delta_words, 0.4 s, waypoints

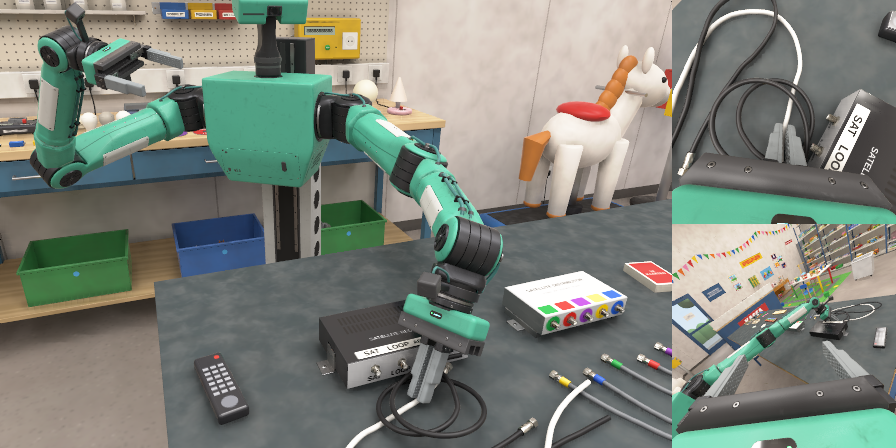R -330 114 956, 94 19 -29, -34 31 -89, 110. L 122 475 530, -31 86 -40, -68 10 73, 6. Camera 492, 1 40 92, 100 -1 0

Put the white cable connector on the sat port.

R right 0 tipaway 0 L left 20 near 15 tipnear 4 cw 4 tipright 3 close 6
